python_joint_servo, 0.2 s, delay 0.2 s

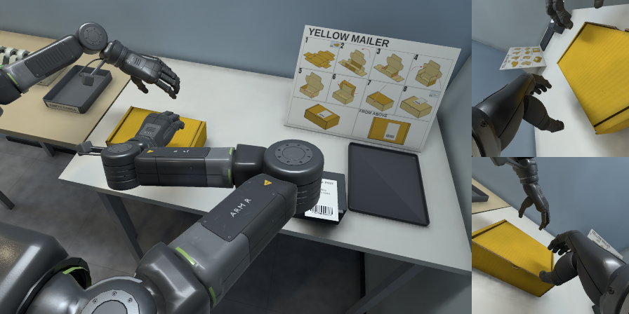R joints 88 31 -100 129 13 -94 100, 476 -53 130, 47 2 -88, 88 1 47, 52, tips 15 13 124, 21 81 125, 4 81 125, -12 82 121, -28 84 109. L joints 79 18 -65 53 101 -61 -76, 659 38 115, 34 -15 -93, 6 99 -14, 81, tips 14 1 124, 21 -95 125, 4 -95 125, -13 -95 122, -27 -97 106. Torso joints 255. Base. Camera -1 -347 712, 62 14 -77, 25 -97 3
right.servo_j([1.529, 0.532, -1.750, 2.248, 0.220, -1.645, 1.753])
right.gripper.move(0.052)
right.move_thumb(0.015, 0.013, 0.124)
right.move_index(0.021, 0.081, 0.125)
right.move_middle(0.004, 0.081, 0.125)
right.move_ring(-0.012, 0.082, 0.121)
right.move_little(-0.028, 0.084, 0.109)
left.servo_j([1.383, 0.312, -1.129, 0.923, 1.755, -1.066, -1.324])
left.gripper.move(0.081)
left.move_thumb(0.014, 0.001, 0.124)
left.move_index(0.021, -0.095, 0.125)
left.move_middle(0.004, -0.095, 0.125)
left.move_ring(-0.013, -0.095, 0.122)
left.move_little(-0.027, -0.097, 0.106)
torso.move(0.255)
base.move(0.000, 0.000, 0.000)

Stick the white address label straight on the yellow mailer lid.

right.servo_j([1.493, 0.692, -1.939, 2.330, -0.289, -1.632, 1.836])
right.gripper.move(0.042)
right.move_thumb(0.016, 0.023, 0.123)
right.move_index(0.021, 0.074, 0.124)
right.move_middle(0.004, 0.076, 0.124)
right.move_ring(-0.012, 0.075, 0.121)
right.move_little(-0.027, 0.078, 0.109)
left.servo_j([1.385, 0.314, -1.129, 0.925, 1.755, -1.067, -1.321])
left.move_thumb(0.015, 0.001, 0.124)
left.move_middle(0.004, -0.094, 0.125)
left.move_ring(-0.013, -0.096, 0.122)
torso.move(0.254)
